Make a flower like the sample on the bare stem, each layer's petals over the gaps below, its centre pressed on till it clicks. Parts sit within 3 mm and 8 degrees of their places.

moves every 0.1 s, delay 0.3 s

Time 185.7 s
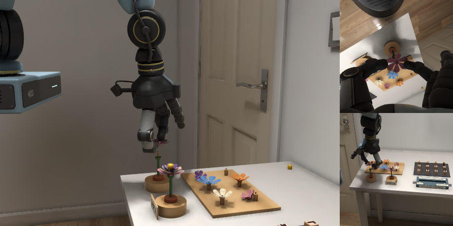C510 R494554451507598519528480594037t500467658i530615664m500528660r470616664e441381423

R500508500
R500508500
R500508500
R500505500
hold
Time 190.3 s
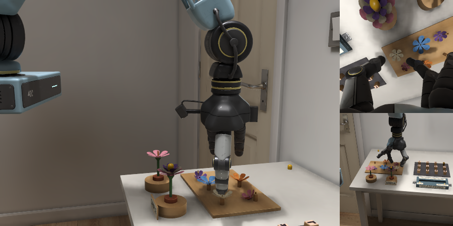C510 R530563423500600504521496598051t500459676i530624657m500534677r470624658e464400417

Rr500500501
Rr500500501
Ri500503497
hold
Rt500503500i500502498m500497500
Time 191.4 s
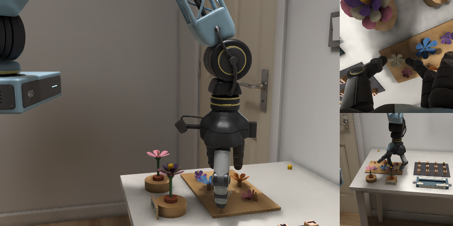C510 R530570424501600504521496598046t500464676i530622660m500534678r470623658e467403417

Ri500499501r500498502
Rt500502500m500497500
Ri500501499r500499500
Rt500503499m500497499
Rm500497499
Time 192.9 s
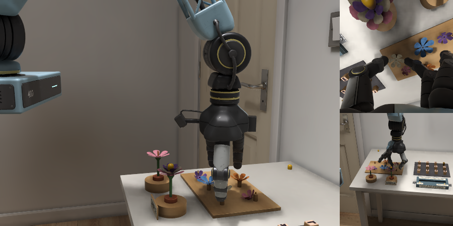C510 R529565424501600504521496598041t500467676i530614665m500531678r470614665e464400418

R466473527501502500500
R463474529500502500500
R461481531500502500500
R460488532501502501500
R461495530501502501500
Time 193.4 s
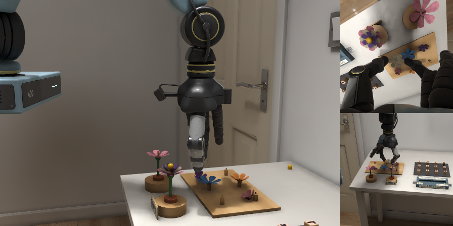C510 R515551435502600504524496597041t500467676i530614665m500531677r470614665e451385427

R464498528501502501500
R472500523
R481500515500501501500
R491500507
hold
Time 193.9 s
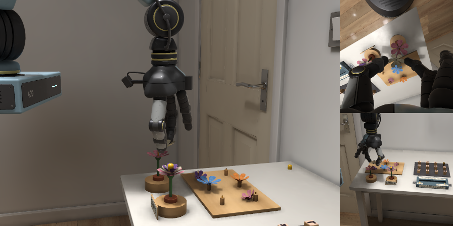C510 R495548451502600504528495596041t500467676i530614665m500531677r470614665e442377437

hold
hold
hold
R500506500
R500511499
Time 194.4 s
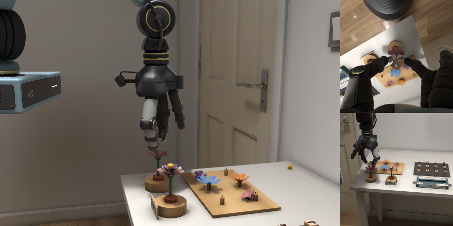C510 R494548452501600504528496596041t500467676i530614665m500531677r470614665e441376439

R501513499
R501509500499500500500
R500508500
R500508500
R500506500
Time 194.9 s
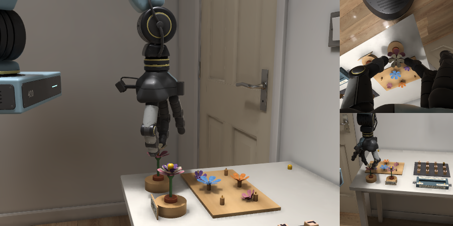C510 R494552452501600504528496596041t500467676i530614665m500531677r470614665e446378439

hold
hold
hold
Rt500501500m500498500
Rm500499500
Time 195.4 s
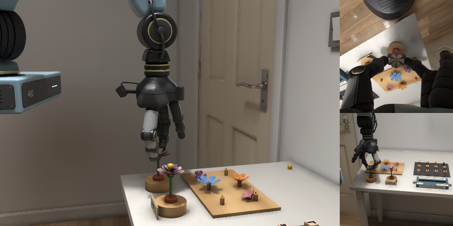C510 R494554452501600503528496596041t500467676i530614665m500531677r470614665e448379439

Rt500499500m500501500
hold
Rt500498500m500501500
Rm500501500
Rt500496500m500503500
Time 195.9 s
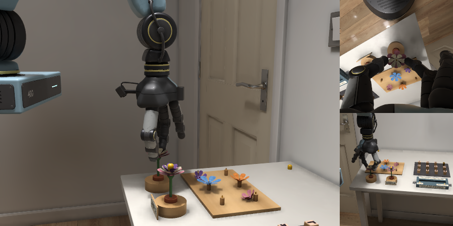C510 R494554452501600503528497596043t500466676i530614665m500532678r470614665e448379439

Rm500504500
Rt500497500i500502498m500503500r500502498
Rt500498500i500506495r500506495
R500498500i500508494m500501500r500508494
R501490501500501500500i500507494r500507494
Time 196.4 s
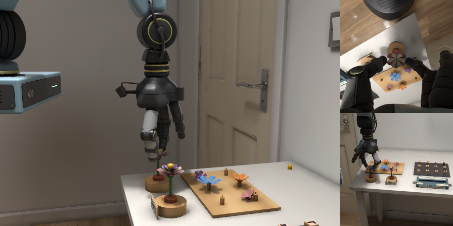C510 R494554452501600503528496596050t500462676i530614665m500536678r470614665e448379439

R503482502500502500500t500499500i500504496r500505496
R513480508500507500500i500501498
R522485515500513500500i500505496
R531490520500517500500i500505496
R533494521500518500500
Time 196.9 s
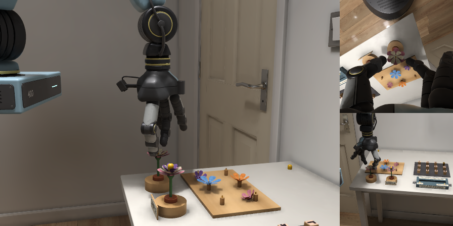C510 R496549453501600503532496595052t500461676i530619662m500536678r470624657e444377441

R533505521500518500500i500503497
R532518520500518500500
R525533516500514500500
R516540511500509499500
R509536506500505499500
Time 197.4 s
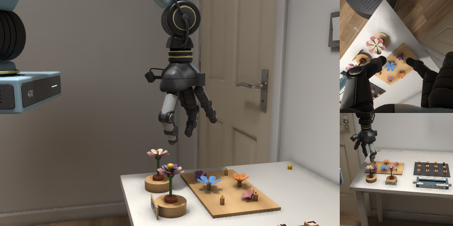C510 R512549463502600503560497580052t500461676i530624658m500536678r470624657e453380449

R506524504500503499500
R502512501
R500504500
hold
hold
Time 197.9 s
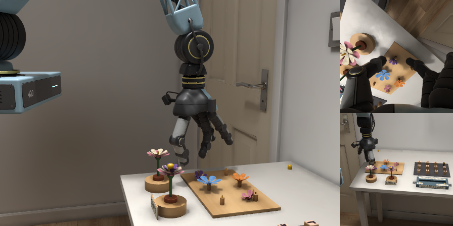C510 R517564467502600503568497573052t500461676i530624657m500536678r470624657e467390453

hold
R501508500500502500500t500503500m500497500
R502516499500504500500t500507500m500494500
R502518500500504500500t500510500m500491500
R501515499t500512500m500489500
R501511499500501499500t500512500m500489500
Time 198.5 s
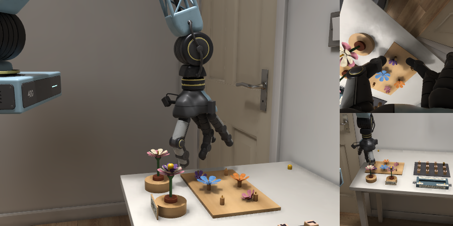C510 R517566467502600503569496572050t500462676i530625657m500535678r470624657e470392454

R502509498t500502499m500497499
R504505497t500508497i500495504m500488496r500495504
R505502495t500502500i500501500m500499500r500501500
R506500494t500503501i500501499m500499502
R506500494t500498501m500502502
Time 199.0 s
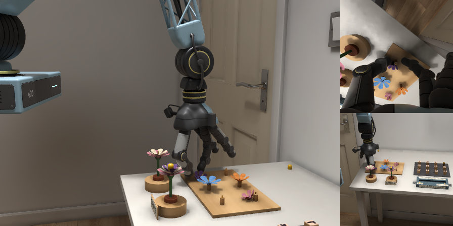C510 R519572466503600503571496570025t500475675i530624657m500523677r470624657e474396454

R506500494t500507498i500497503m500488496r500497503
R505500494t500500501i500501500m500499500r500501500
R505500494t500503500i500499501m500496499r500499501
R505500494t500498501i500501499m500505502r500501499
Ri500501499r500501499
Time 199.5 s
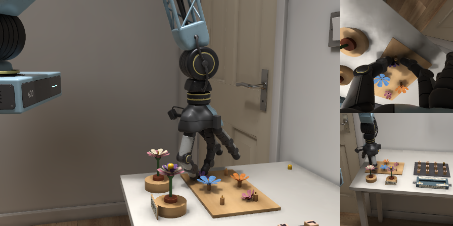C510 R522572463503600503571496570013t500479675i530623658m500515676r470623658e475397452

Ri500504496r500504496
Rm500502501
hold
Ri500504496
Rt500496500m500504500r500504496
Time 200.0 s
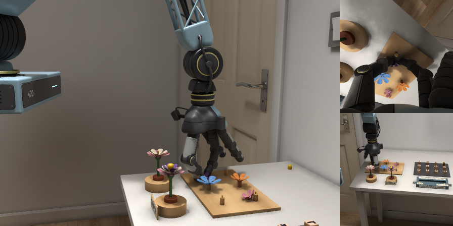C510 R523572461503600503571496570017t500478675i530622659m500519677r470622659e475398451

Rt500492500m500508500
Rt500489500m500511500
Rt500489500m500510500
Rt500493500m500507500
hold
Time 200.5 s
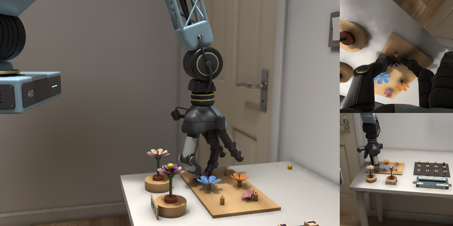C510 R523572461503600503571496570027t500474676i530622660m500524678r470622659e475398451

hold
hold
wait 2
R502500497499503501500
R503500494499505502500
R503501494499506502500
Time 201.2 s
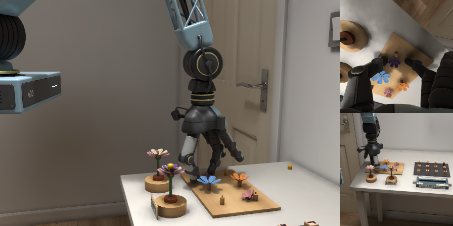C510 R523572461503600503571496570044t500465676i530622660m500533678r470622659e475398451

R501502495499505502500
hold
hold
hold
Rt500501500i500503497m500498500r500503497
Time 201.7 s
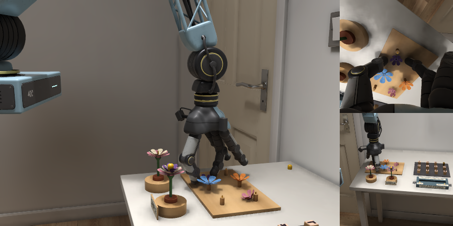C510 R524573459500600501576499564044t500466675i530622660m500533678r470622659e476399452

Rt500504500m500495500
hold
Rt500504500m500495500r500503497
Rt500504500m500496500
Rt500499500m500499500
Rt500501500i500502498m500498500r500502498
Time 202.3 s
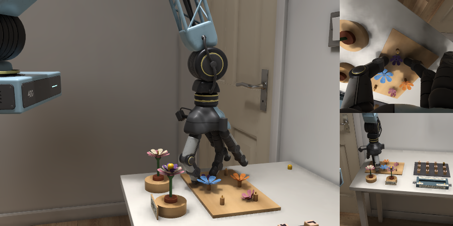C510 R524573459500600501576499564036t500469675i530621660m500528678r470621660e476399452

Ri500501499
Ri500501499r500501499
Ri500501499
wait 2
R500498500
R500496500
R500492500t500501500m500498499r500502498
R499488500
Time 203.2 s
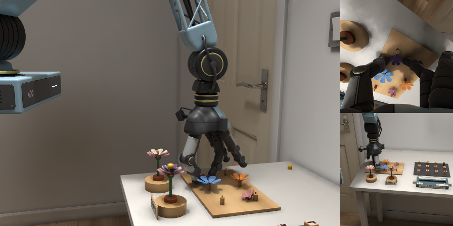C510 R524573459500600501576499564033t500470675i530618663m500526678r470618663e476398452

R496480499
R490473498m500499500
R481465496500499500500t500502500
R472462493499498500500
R466462492500497501500
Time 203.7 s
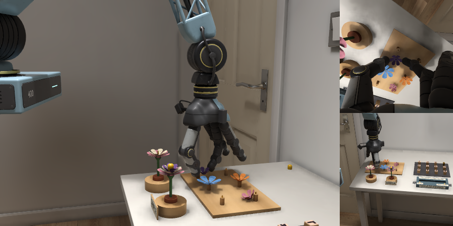C510 R522565459500600501576499564032t500470676i530618663m500525678r470616664e470393451

R462466491500497501500
R459478490m500498500
R458489491500498501500
R465497493500498501500
R476500494
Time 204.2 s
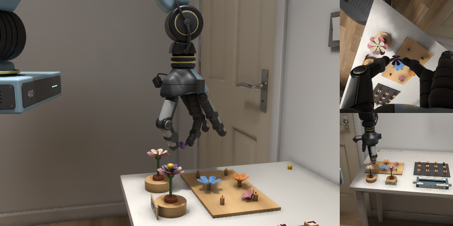C510 R505548454501600500574499568032t500470676i530618663m500526678r470616664e449378450

R488501496
Rm500498499
hold
Rt500502500
hold
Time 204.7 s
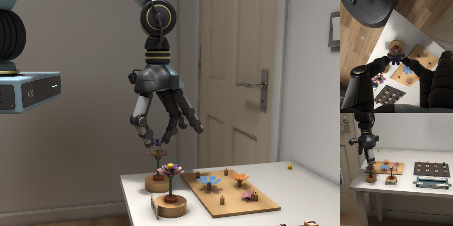C510 R494547452500600500573500569032t500470676i530618663m500526678r470616664e443375449

R500502501500500501500
R500507502
R500509502499500501500
R500509501
R499507500
